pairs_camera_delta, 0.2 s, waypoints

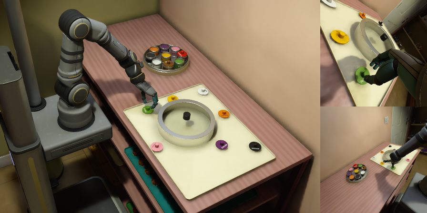R -48 -14 1629, -5 74 67, 81 42 -41, 28, tips 13 19 104, 18 60 105, 3 60 105. Base. Camera 1141, 5 -74 -67

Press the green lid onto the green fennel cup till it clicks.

position x=-1 y=+9 z=+8 grip=-1 thumb thumb_x=+0 thumb_y=+2 thumb_z=+0 index index_x=+0 index_y=-1 index_z=+0 middle middle_x=+0 middle_y=-1 middle_z=+0 | base forward=+0 left=+0 turn_left=+0.0
